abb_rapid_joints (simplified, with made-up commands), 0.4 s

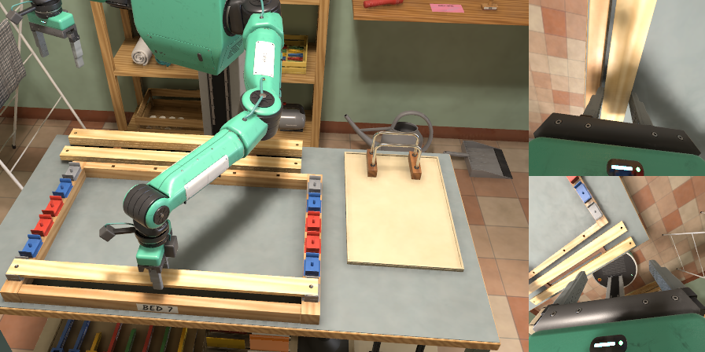R joints 115 36 -89 110 -66 97 -104, 487 -121 321, 0 0 -100, 0 -100 0, 110. L joints 80 29 -76 41 -102 89 -57, 798 374 61, 0 0 -100, -93 -38 0, 44. Torso joints 594. Base. Camera 1377 935 1012, -67 -35 -65, -46 89 0
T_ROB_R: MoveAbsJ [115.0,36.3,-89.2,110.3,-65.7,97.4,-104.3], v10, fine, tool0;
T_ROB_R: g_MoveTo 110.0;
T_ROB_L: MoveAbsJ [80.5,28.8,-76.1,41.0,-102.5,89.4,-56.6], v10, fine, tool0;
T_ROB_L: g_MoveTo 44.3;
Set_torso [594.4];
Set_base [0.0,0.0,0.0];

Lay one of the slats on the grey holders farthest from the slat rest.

T_ROB_L: MoveAbsJ [80.4,28.8,-76.1,41.0,-102.4,89.3,-56.5], v10, fine, tool0;
T_ROB_L: g_MoveTo 56.3;
Set_base [0.0,0.1,0.0];
